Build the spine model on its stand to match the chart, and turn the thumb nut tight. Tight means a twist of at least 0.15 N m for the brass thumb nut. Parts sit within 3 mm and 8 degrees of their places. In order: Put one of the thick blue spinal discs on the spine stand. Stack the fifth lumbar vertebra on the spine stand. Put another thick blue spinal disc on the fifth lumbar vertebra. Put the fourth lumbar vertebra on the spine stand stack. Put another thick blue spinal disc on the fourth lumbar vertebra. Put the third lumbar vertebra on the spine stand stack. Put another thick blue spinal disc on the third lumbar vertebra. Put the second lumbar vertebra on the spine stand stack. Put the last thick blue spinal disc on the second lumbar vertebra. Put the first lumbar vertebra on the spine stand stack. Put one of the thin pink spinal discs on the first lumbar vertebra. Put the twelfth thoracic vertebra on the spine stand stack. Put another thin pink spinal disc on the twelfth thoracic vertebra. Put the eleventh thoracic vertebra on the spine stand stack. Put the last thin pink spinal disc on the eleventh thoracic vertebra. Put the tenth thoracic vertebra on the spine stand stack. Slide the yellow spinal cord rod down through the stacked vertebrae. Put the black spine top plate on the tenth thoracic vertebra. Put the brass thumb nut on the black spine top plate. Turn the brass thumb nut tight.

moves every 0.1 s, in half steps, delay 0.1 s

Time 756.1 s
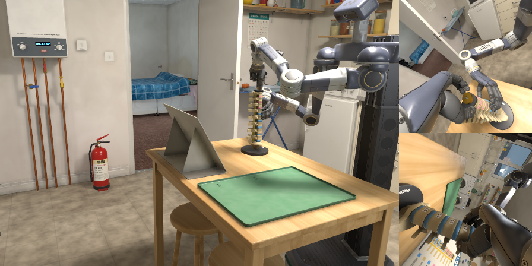C514 R577587677431537438566499425041t514519624i521574626m505576626r488575622l473574609e662593719 L576548676500600500485500401037t516479624i524428626m506427625r490460562l478461555e594534588

L502498498500460500500t499500500
L502500498500442500500r500500502l500500502e497500474
L502500498500432500500r500500502
L504498497500428502500
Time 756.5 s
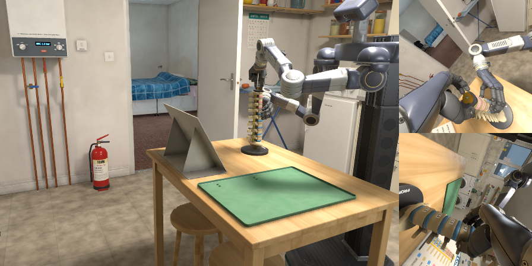C514 R577587677431537438567499425041t514519624i521574626m505575626r488575622l473574609e662593719 L575548676501600500518500402037t515480624i524428626m506427625r490460565l479461559e593534585

L504496499500428502500e498478498
L504496499502450500500
L504498499502480500500
hold
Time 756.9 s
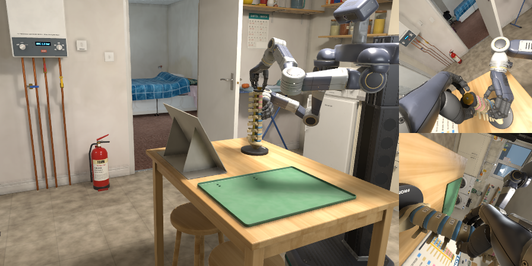C514 R577587677431537438567499425041t514519624i521574625m505575626r488575622l473574609e662594719 L575547676500600501558501418037t515480624i524428626m506427625r490460566l479461560e593531583

hold
Rt495529492m500491497r500498500l501499500 Lt500499500i500502500m500501500
Lt500490500i500511500m500509500
L502498498t500488500i500512500m500511500
Lt500489500i499506500m500511500
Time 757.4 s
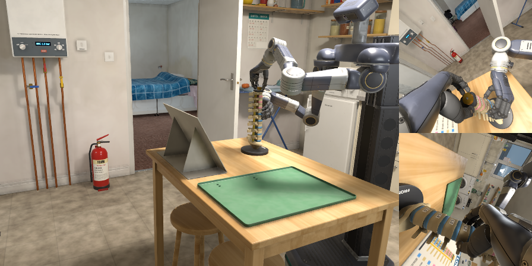C514 R577587677431537438567499425041t513519624i521574625m504575626r488575622l474574609e662594719 L575548676500600501558500418028t515475624i524433626m506432625r490460566l479461560e593531583

Lt500502500m500505500
Lt501489496i498509497m500504498r500500499l500500499
Lt503473489i498517494m499511494r500500497l500500497
Lt504465486i497520493m499514493l501500497
L503498495500500500500r500500497
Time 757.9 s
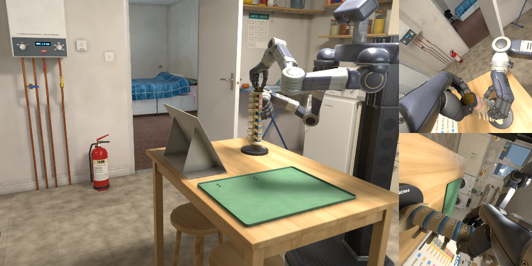C514 R577587677431537438567499425041t513519624i521574625m504575625r488575622l474574609e662594719 L575548676500600501558500418019t515471624i524437626m506438625r490460565l479461559e593531583

L506498497500508500500r500500497l501499497
L506498499500520500500t505469487
L506498499500530500500t504471488m500512494r500500497
L506498499500538500500t504469487i498520492r500500497l500500498
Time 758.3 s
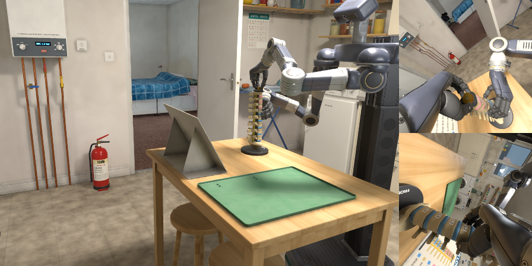C514 R577587677431537438567499425041t513519624i521574625m504575625r488575622l474574609e662594719 L575548676500600500552500415017t515470624i523436626m506439624r490460561l479460555e593532583

L508498499500544500500t502468486i497522492m500513494l500500498
L508498499500546500500t501465484i497523491r500499498l500500498e501504506
L508500499500546500500t498467485r500499498l500499498e501500506
Rl499500500 L508500499500546500500t496468486m500510495
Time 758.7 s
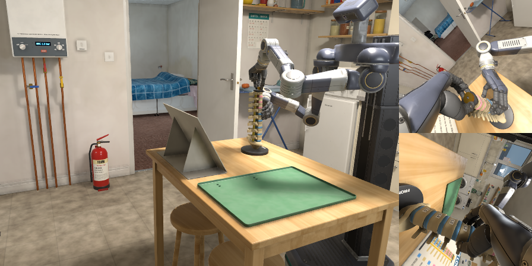C514 R577587677431537438567499425041t513519624i521574625m504576625r488575622l474574609e662594719 L575548676500600500524500403017t520470624i523435626m506441624r490460558l479460553e593534583

L510500498500546500500t494469487i498521493m500508496r499499499
L509500496500546500500t492470488m500506497l500499499
L509498496500534498500t490472488i498520493m500505497r499498499
Lt488475489i498520493
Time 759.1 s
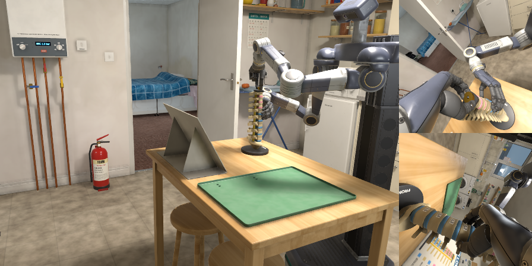C514 R578587677431537438566499425041t513519624i521575625m504576625r487575622l473575609e662593718 L575548676500600501492501400015t524468624i523434627m505442623r490459557l478459551e593534586

Lt486477491i499519494m501504498
Lt485478491i498520493
R504498497500500500500 L504498497500500500500t485478491m501503498
Lt484478491i497520493
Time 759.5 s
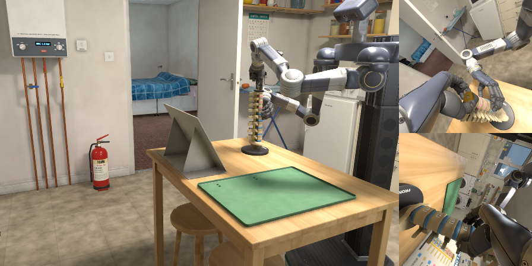C514 R578587678431537438566499425041t513520624i521575625m504576626r487575622l473575609e663593718 L575548676501600501487501401015t523468624i525434627m505442624r490457556l478458551e594534587

hold
hold
hold
Rt497514497i500492499m500495499r501498500 Lt493489496i498510497m501502499
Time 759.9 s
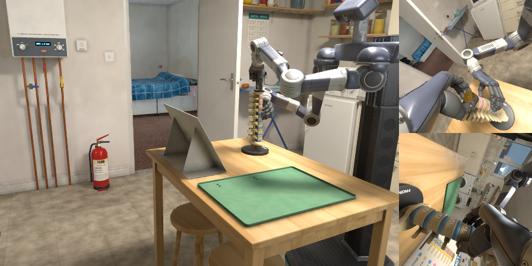C514 R578587678430538439566499425041t513520624i521575625m504576626r487575622l473575609e663594718 L575548676501600501488501401016t521469624i526434626m505442624r490457556l478458551e594534587

Rt500499500i500499500m500499500r500499500l500499500 Lt506501500i499500500m500499500
Rt500498500i500501500m500501500r500501500l500502500 Lt511505501i499498500m499497500
Rt500497500i500503500m500503500r500503500l500503500 Lt510505501i499497500m499496500
Rt499497500i500504500m500504500r500505500l500505500 Lt505504500i500497499m500495500
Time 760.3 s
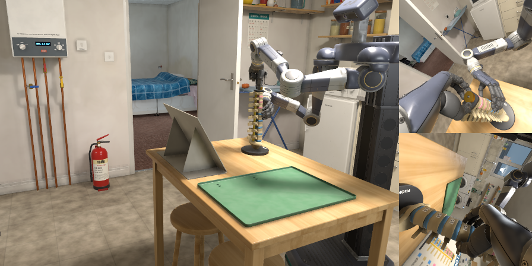C514 R578587677431537439566499425044t514517624i521576626m504577626r487576622l473575609e663594718 L575548676501600501487501401018t516470624i526433627m505442623r490457556l478458551e594534588

Rt500492500i500507500m500507500r500508500l500508500 Lt502508500i500493499m500490501r500501502l500501501
Rt501485500i500514500m500514500r500514500l500515499 Lt498515501i499487499m501479502r501503503l501503503
Rt501486500i500513500r500513499l499514498 Lt496515500i498488499m502475501r500502506l501502505
Rm500508499 Li498493500m501486501r500501504
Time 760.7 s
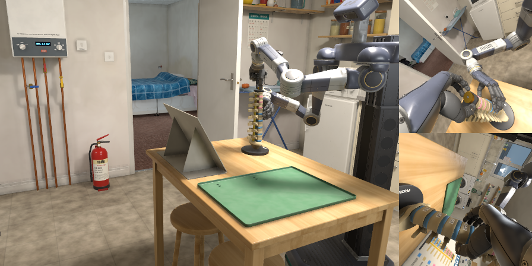C514 R578587677431537438566499425060t514510624i521584626m504585626r487585622l473585609e663593718 L575547676501600501487501401035t520478624i526425626m505430624r490459558l478459552e594534588

Rl500503499 Lt497504500m501497500r500500503l500500502
Rt501499500 Lr500500502l500500503
Lr500500502
R507498507502496502500 L504488497500502500500r500500502l500500503
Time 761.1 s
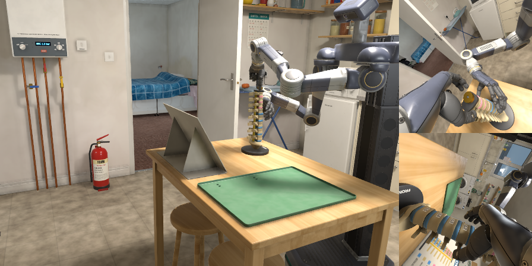C514 R578587677431537438566499425078t515500624i521593626m504593625r487593621l472595607e663593718 L575548676501600501487501401056t516488624i524418626m506417625r490460562l478461556e594534588

R518496523502488502500 L508468497498504502500r500500502
R532498541502482500500 L513448494r500500502
R541500558502476500500 L522436486500500500500r500500502l501500501
R535500557504486491500 L535440469
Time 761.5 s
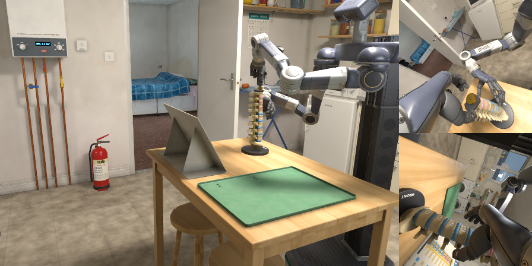C514 R582587682436538433572500431078t515500624i521593626m504593625r487594621l473595607e662591722 L576541675500600500485500401055t515488624i524418626m507418625r490460565l478461559e593530589

R519500539510506476500e506478531 L552456452
R509500527515520469500 L564470440500498500500e496504446
R506500523516524467500 L571478434e498508443
R504500524516526467500 L572484436e500508453
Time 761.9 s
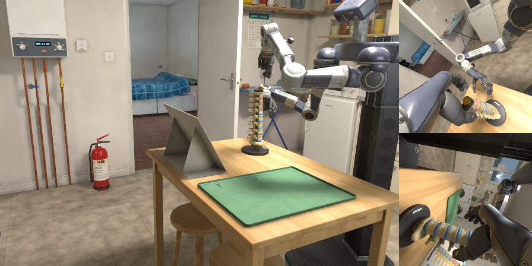C514 R587587693442551437571494430078t515500624i521593626m504593625r487594621l473595607e664587728 L587531666500600500486500401055t515488624i524418626m507418625r490460566l479461560e593527582

R503500526515528469500 L568488441
R505500526513528469500 L560490448500498498500
R505496526513530469500 L546492461
R505496526513532471500 L528494475
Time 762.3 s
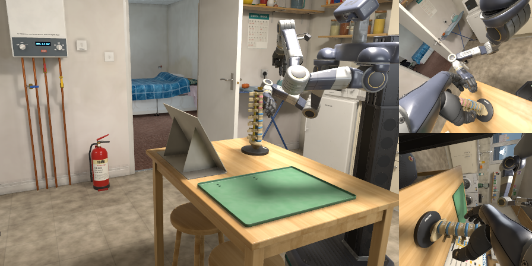C514 R587589699446571455552487416078t515500624i521593626m504593625r487594621l473595607e665584732 L601528653500600501487501401055t515488624i524418626m507418625r490460566l479461560e593530572

R504494524511532474500
R504492524509534474500 L504498497
R507492525509534474500
R506492523508536474500e511482516
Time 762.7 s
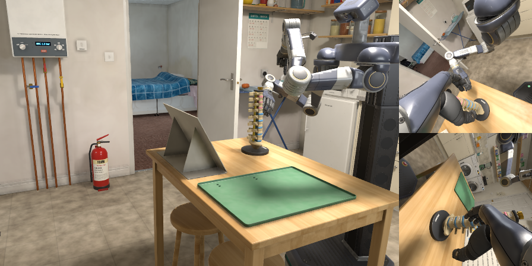C514 R588588706455586475526486405078t515500624i521593626m504593625r487594621l473595607e667582735 L604528650500600500487500401055t515488624i524418626m507418625r490460566l479461560e593530570

R506490523508536476500 L504500497
R508490523508536478500
R506488521506538479500
R506486519505540481500
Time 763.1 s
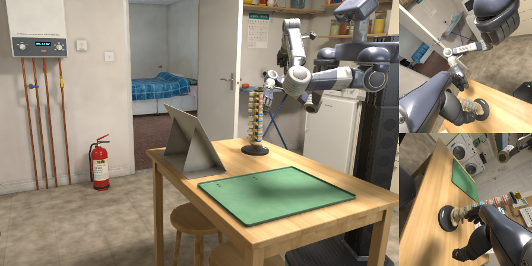C514 R590587713467594491497490401078t515500624i521593626m504593625r487594621l473595607e669578738 L604528650500600500487500401055t515488624i524418626m507418625r490460566l479461560e593530570

R506486521503540481500
R506486521503540483500e508484513
R504484520503542485500e510482512
R505482517501542486500
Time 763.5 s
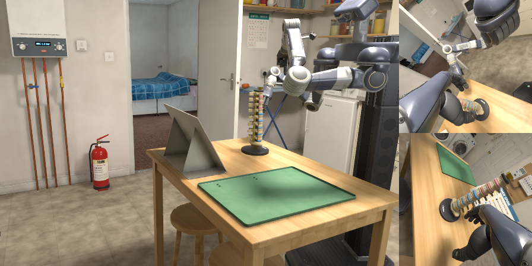C514 R591584718481598502465495406078t515500624i521593626m504593625r487594621l473595607e671575740 L604528650501600500487500401055t515488624i524418626m507418625r490460566l479461560e593530570

R505482517500542488500
R503484518500538490500
R502486512501532492500
R501488508499526494500
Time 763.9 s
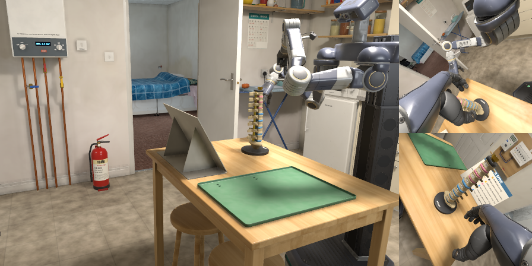C514 R592581723492599507438501422078t515500624i521593626m504593625r487594621l473595607e672573742 L604528650500600500487500401055t515488624i524418626m507418625r490460566l479461560e593530570

R504488509499524496500
R503490508502518498500
hold
R502498498500502500500
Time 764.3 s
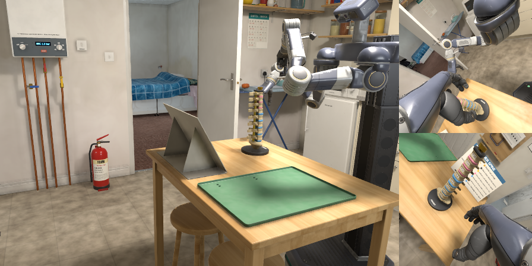C514 R592579725497600508425503434078t515500624i521593626m504593625r487594621l473595607e673572743 L604528650501600500487500401055t515488624i524418626m507418625r490460566l479461560e593530570

hold
hold
hold
hold
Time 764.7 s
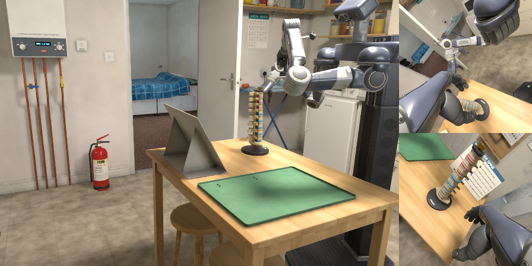C514 R592579725497600508424503435078t515500624i521593626m504593625r487594621l473595607e673572743 L604528650501600500487500401055t515488624i524418626m507418625r490460566l479461560e593530570

hold
hold
hold
hold
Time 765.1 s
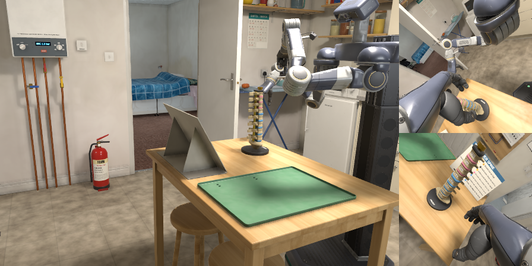C514 R592579725497600508424503435078t515500624i521593626m504593625r487594621l473595607e673572743 L604528650500600500487500401055t515488624i524418626m507418625r490460566l479461560e593530570

hold
hold
hold
hold
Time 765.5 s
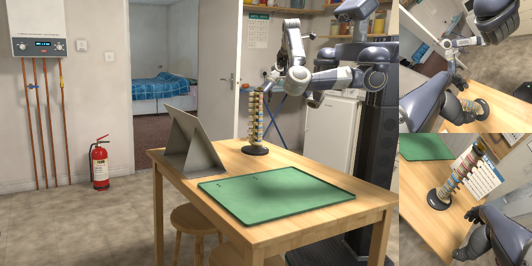C514 R592579725497600508424503435078t515500624i521593626m504593625r487594621l473595607e673572743 L604528650500600500487500401055t515488624i524418626m507418625r490460566l479461560e593530570

done
